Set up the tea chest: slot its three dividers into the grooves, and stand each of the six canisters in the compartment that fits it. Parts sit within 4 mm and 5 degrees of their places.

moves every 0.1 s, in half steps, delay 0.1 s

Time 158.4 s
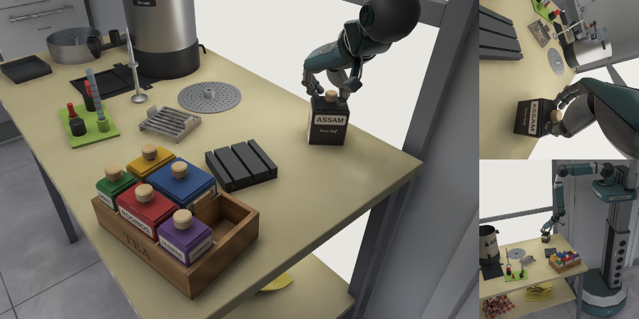C538 R542593414527592528429500571038t515521624i524573626m507573626e551455380

R504500507488518511500
R503498509490522514500
R505498510490522514500
R506498508490520512500
R505498506493516510500
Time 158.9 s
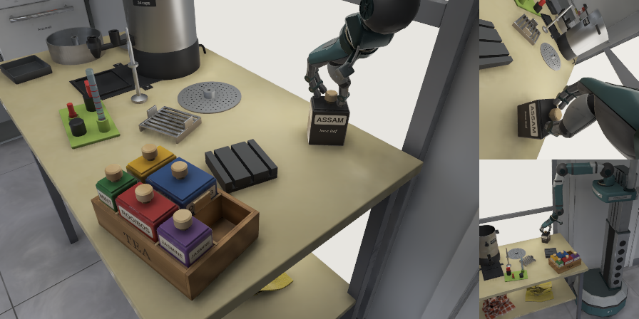C538 R543593416521597515443500582038t515521624i524573626m507573626e553454380

R503498503496510507500
hold
hold
R500502500500500500500
hold
R500500500t500505500i500494500m499494500
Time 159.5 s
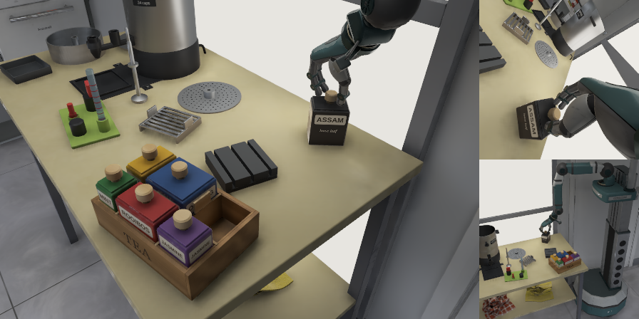C538 R543593416519597512447500585038t515521624i524573626m507573626e554453381

hold
Rt500505500i500494500m500494500
Rt500504500i500494500m500494500
Rt499504500i500494500m500494500
Rt499504500i500494500m500494500
